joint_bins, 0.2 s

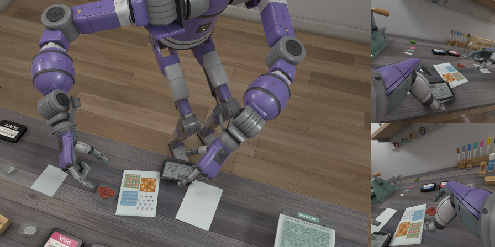R joints 139 114 -115 97 -60 24 -158, 449 -547 67, 55 55 -63, 71 -70 0, 44, tips 15 6 125, 15 87 125, 6 44 74, -10 40 65. L joints 107 -12 -79 51 -85 40 -157, 527 -318 41, -45 -54 -71, -77 64 0, 59, tips 15 4 124, 15 -97 125, 6 -43 74, -10 -40 66. Torso joints 267. Camera 975 -541 878, -56 28 -78, 44 90 0

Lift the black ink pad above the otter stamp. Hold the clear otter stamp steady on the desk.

151 122 105 104 151 134 99 119 128 127 128 128 129 128 128 128 128 128 128 129 128 128 128 128 128 128 128 156 128 128 128 128 128 128 128 128 128 128 128 128 128
